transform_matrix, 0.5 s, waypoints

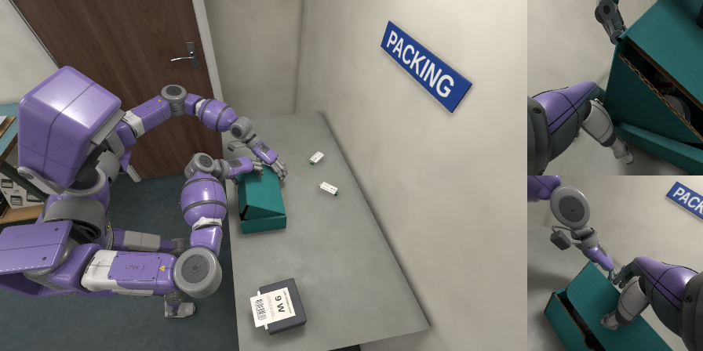R 521 100 163, 24 10 -97, 89 37 26, 64, tips 16 6 124, 21 84 125, 4 85 125, -13 81 122. L 616 179 66, 15 -14 -98, -71 67 -21, 96, tips 15 11 123, 21 -105 124, 4 -105 125, -13 -105 122. Base. Camera 521 -446 848, 7 62 -78, 99 -15 -4
right matrix: -0.381 0.894 0.236 0.521 0.925 0.367 0.101 0.100 0.003 0.257 -0.966 0.163; gripper: 0.064; thumb: 0.016 0.006 0.124; index: 0.021 0.084 0.125; middle: 0.004 0.085 0.125; ring: -0.013 0.081 0.122
left matrix: -0.690 -0.708 0.152 0.616 -0.724 0.675 -0.144 0.179 -0.001 -0.210 -0.978 0.066; gripper: 0.096; thumb: 0.015 0.011 0.123; index: 0.021 -0.105 0.124; middle: 0.004 -0.105 0.125; ring: -0.013 -0.105 0.122
base: 0.000 0.000 0.000

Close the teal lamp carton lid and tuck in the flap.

right matrix: -0.380 0.891 0.247 0.527 0.925 0.364 0.107 0.100 0.005 0.269 -0.963 0.153; gripper: 0.073; thumb: 0.015 0.002 0.125; index: 0.021 0.090 0.125; middle: 0.004 0.091 0.125; ring: -0.013 0.091 0.122
left matrix: -0.690 -0.708 0.151 0.616 -0.724 0.675 -0.144 0.179 0.000 -0.209 -0.978 0.066; thumb: 0.015 0.012 0.123
